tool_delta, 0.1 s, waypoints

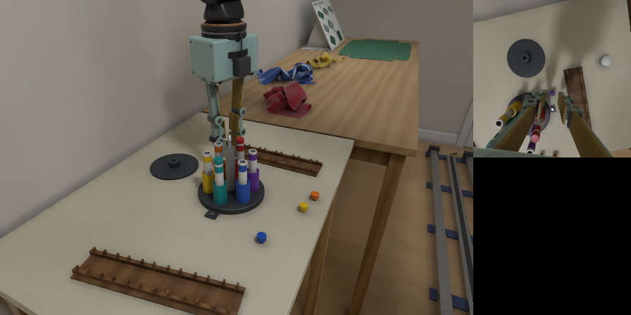R -27 340 653, 0 100 0, 73 0 68, 33. Camera 407, -1 50 86, 100 2 0

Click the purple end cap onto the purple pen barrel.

R500500505500500500500
